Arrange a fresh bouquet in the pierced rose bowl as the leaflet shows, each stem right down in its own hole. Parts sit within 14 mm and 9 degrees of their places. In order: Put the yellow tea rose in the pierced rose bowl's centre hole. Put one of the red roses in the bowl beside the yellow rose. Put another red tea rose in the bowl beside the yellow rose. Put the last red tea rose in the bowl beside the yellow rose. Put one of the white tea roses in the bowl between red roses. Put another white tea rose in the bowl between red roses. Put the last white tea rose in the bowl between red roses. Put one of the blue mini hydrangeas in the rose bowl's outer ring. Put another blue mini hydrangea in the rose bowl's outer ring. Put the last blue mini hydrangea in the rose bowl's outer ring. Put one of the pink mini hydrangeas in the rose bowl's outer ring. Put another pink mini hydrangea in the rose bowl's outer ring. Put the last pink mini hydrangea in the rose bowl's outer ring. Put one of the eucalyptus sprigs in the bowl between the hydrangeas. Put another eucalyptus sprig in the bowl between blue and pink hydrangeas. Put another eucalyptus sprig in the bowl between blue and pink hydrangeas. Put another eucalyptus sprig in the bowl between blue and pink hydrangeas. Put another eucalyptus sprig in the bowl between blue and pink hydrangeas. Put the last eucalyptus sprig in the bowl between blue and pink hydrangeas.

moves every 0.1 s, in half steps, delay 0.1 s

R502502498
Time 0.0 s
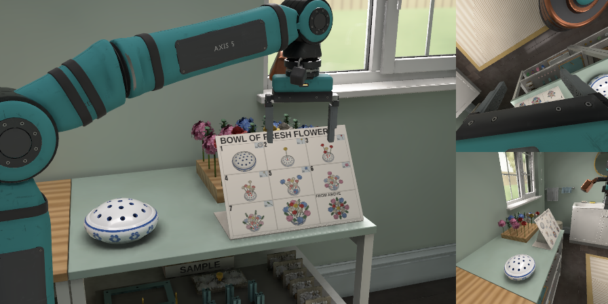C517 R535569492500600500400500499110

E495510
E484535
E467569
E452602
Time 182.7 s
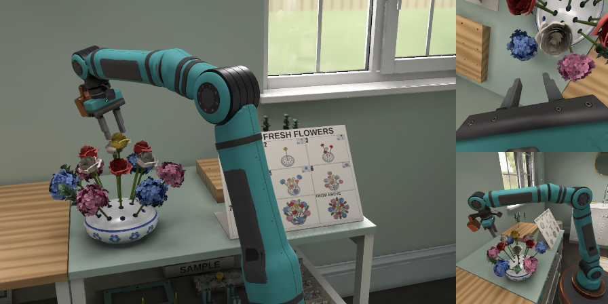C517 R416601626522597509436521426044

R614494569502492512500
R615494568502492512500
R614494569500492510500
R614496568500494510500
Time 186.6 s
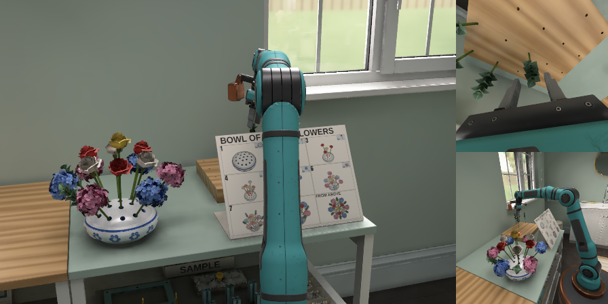C517 R519615695483598509452500412049

R495526498
hold
hold
hold
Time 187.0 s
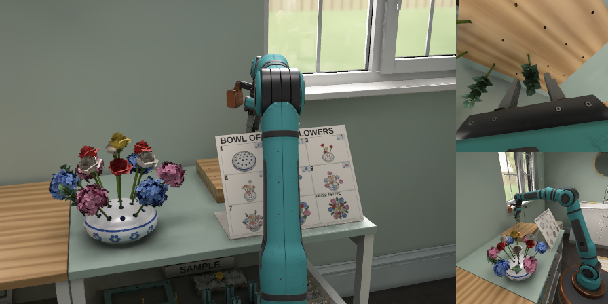C517 R518619695483598509452500412049

R499500498500500500477
hold
hold
hold
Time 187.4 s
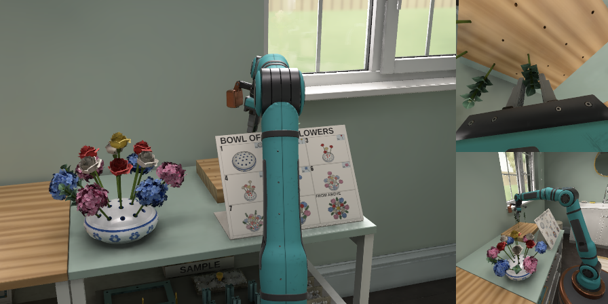C517 R518619695483598509452500412029

R501498497
R501482497500500500496
R501462497
R501440497
R500428496
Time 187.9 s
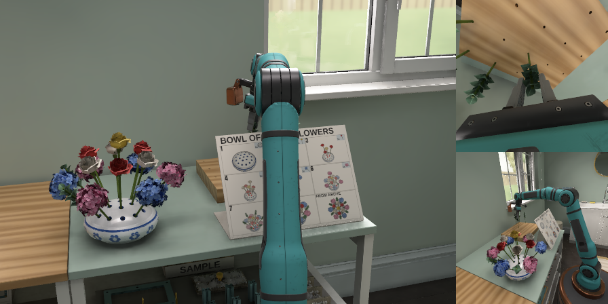C517 R518614695483598509452500412029

R496422489503500501500
R490420474
R479422445505500502500
R466430418505500502500
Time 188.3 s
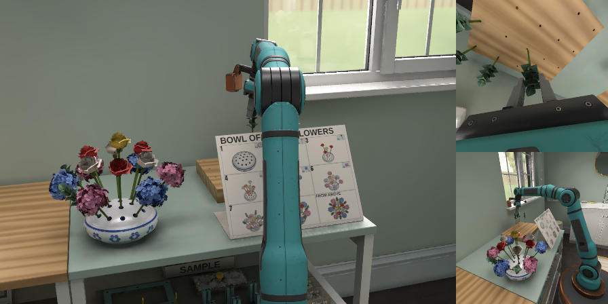C517 R517600691482598511452501412029

R456442392508498502500
R451454378509498504500
R449464373509498504500
R448468371509500504500
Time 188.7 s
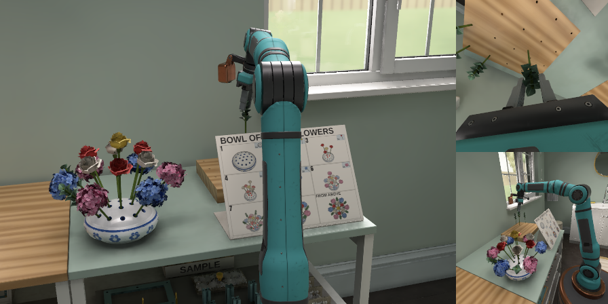C517 R509591672481597516452505412029

R448470371509500504500
R448470371511500503500
R448472371511498503500
R447474370511498503500
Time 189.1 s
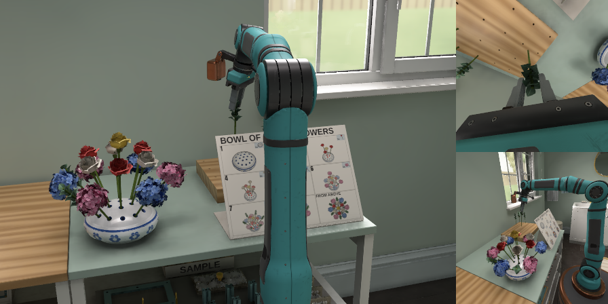C517 R500586651479595522452510413029

R447474369509498504500
R446474370510500506500
R446474370510500506500
R447474369509498504500
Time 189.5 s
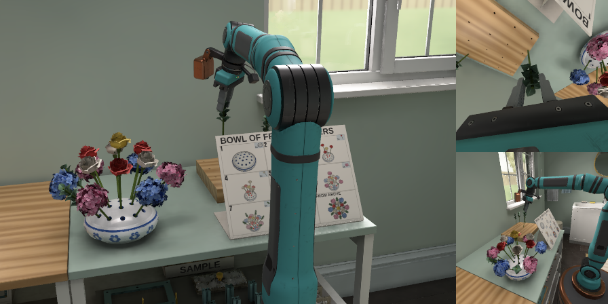C517 R491582629477593528452514413029

R448474369509498504500
R448476369509498504500
R451478367509500504500
R452480367511498503500
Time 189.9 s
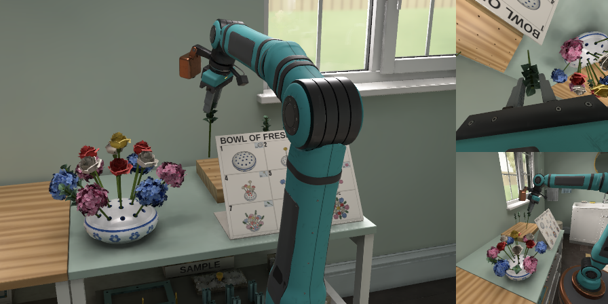C517 R483578609475591532453518414029

R454484366511498503500
R455486365511498503500
R454488368509500504500
R453492370509500504500
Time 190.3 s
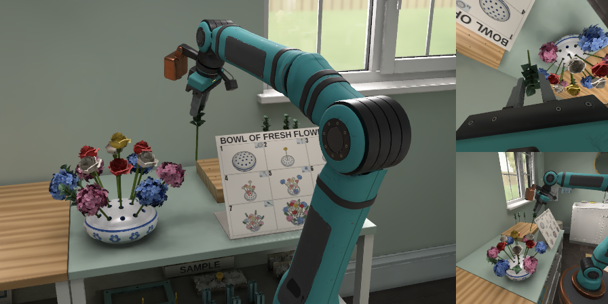C517 R475575587474588538453523415029

R450498381509498504500
R447504390509498504500
R444508401509496504500
R441514409510498506500
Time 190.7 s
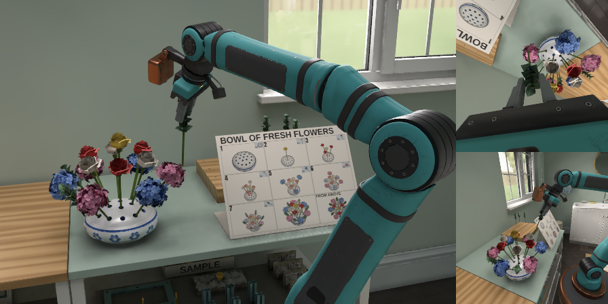C517 R466574565471585545452528417029

R438518416511496507500
R432522421511496507500
R423526427514496508500
R416530431514496508500
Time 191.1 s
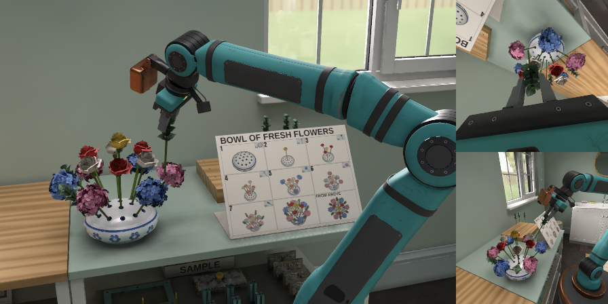C517 R456577552467580550452532418029

R412540429514498508500
R412552426513498506500
R416572426511498503500
R426590433507500500500
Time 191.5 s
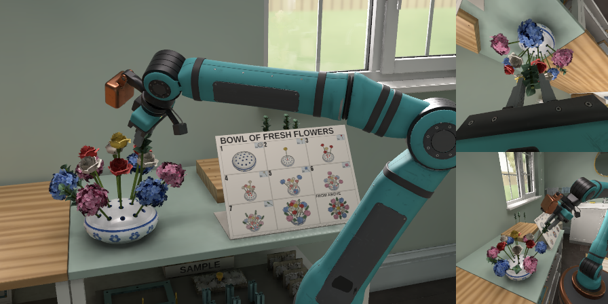C517 R442585541463574557452537421029

R438598449505502497500
R449598475504504495500
R464584499
R477564512
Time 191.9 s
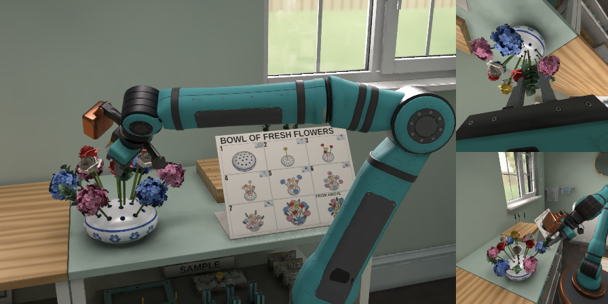C517 R433600536465572560451540423029

R489540512
hold
hold
hold
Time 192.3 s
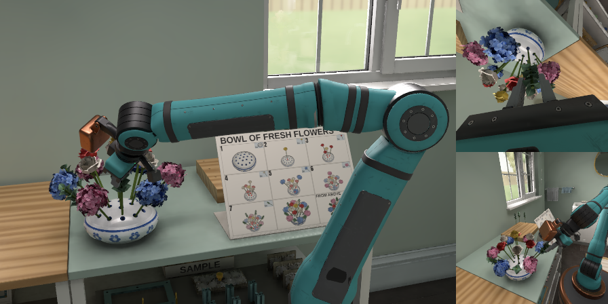C517 R432605538465572560451540423029

hold
hold
R500504496
R498504494
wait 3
R498514504
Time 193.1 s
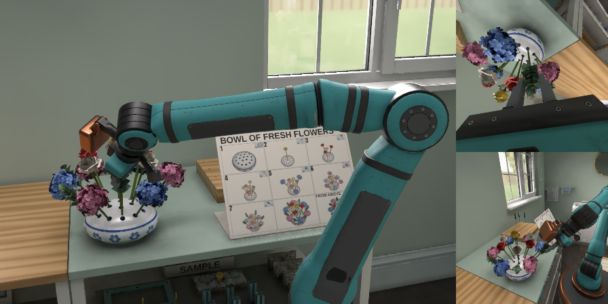C517 R432605537466572560451540423029

R496524512
R495534518
R493536519
R493542523
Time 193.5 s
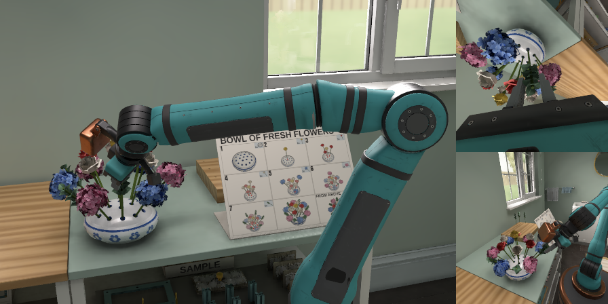C517 R431609540466573560451540423029

R491546527
R490544525
R491538520
R494526513
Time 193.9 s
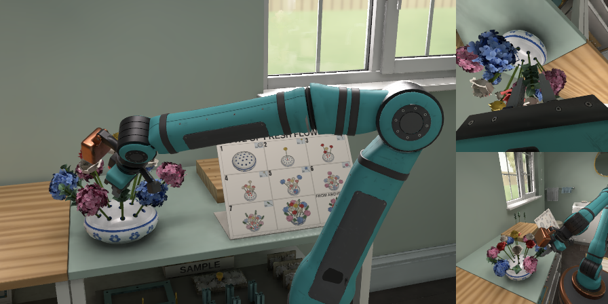C517 R430616545466573560451540423029

R497518507
R498510501
R499506498
hold
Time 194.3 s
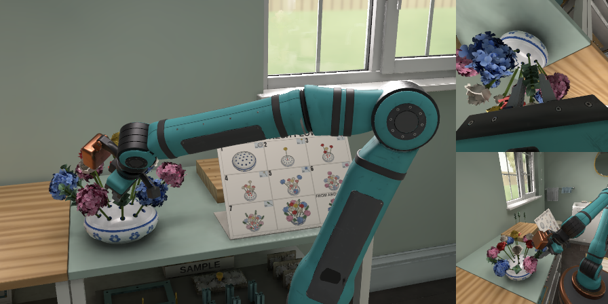C517 R429619547465572560451540423029

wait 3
R499504498
hold
hold
R499504498500500500514
hold
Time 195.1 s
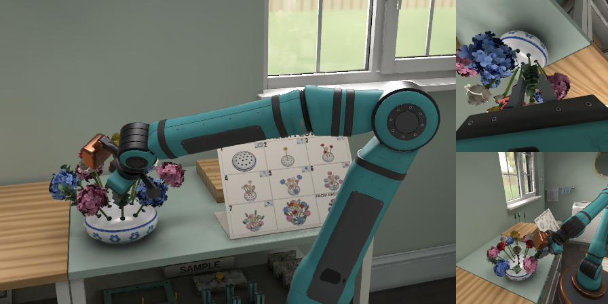C517 R429618547465573559451540423032

hold
hold
R501494490
R504480481
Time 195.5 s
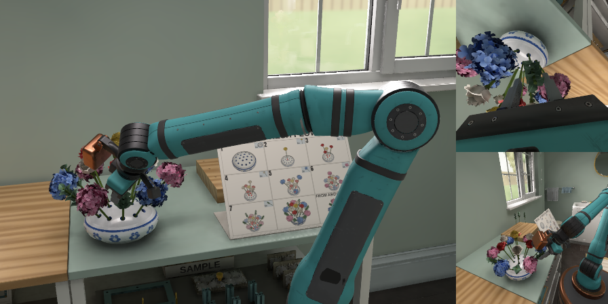C517 R429619547465573559451540423043

R511462472
R518448469
R534444486497500499500
R550446511496500500500
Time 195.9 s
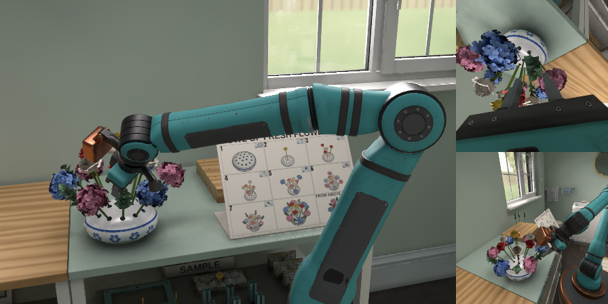C517 R432611543465573559451540422043

R562454539493498500500
R569466561493500500500
R571476572493500500500
R567484579493500500500
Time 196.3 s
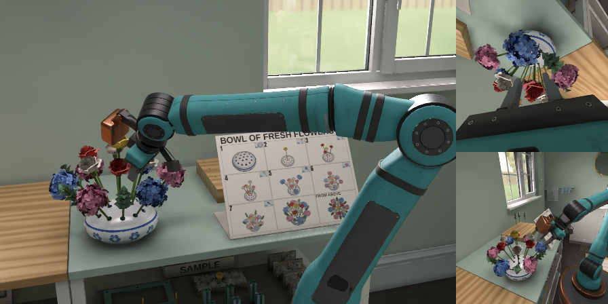C517 R442604551465575556451537421043

R563486581495500499500
R560490583495500499500
R558490584496500500500
R558492586496502500500
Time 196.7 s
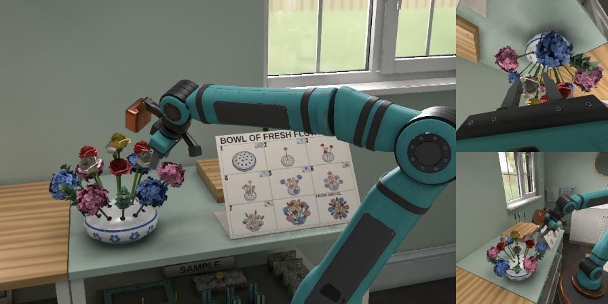C517 R454601567464578552452532418043

R557494592495502499500
R557496596495502499500
R558496605493500500500
R560496613493500500500
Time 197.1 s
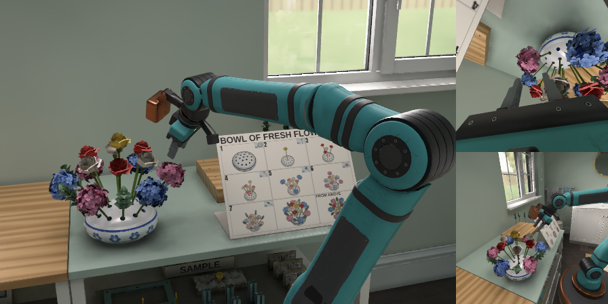C517 R464600583464580549452529417043

R561496620493502500500
R562496623492502498500
R563498625492502498500
R565498624492502498500
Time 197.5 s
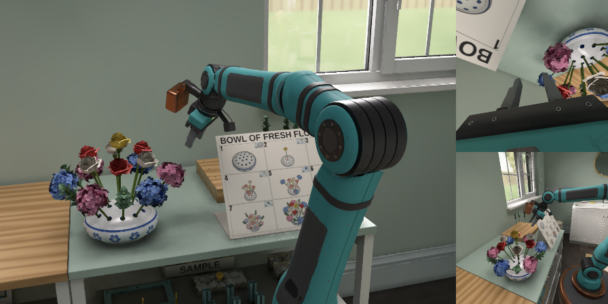C517 R475599604464582544452525416043

R566498623493502500500
R567498621493500500500
R567500621493500500500
R569502620493500500500
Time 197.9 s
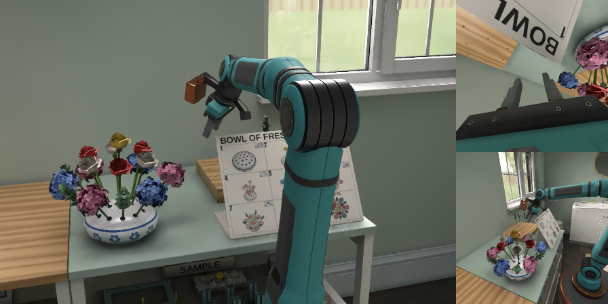C517 R486598625464584540452520415043

R570502619493502499500
R571500618491502500500
R571500618490500499500
R570500619492500498500
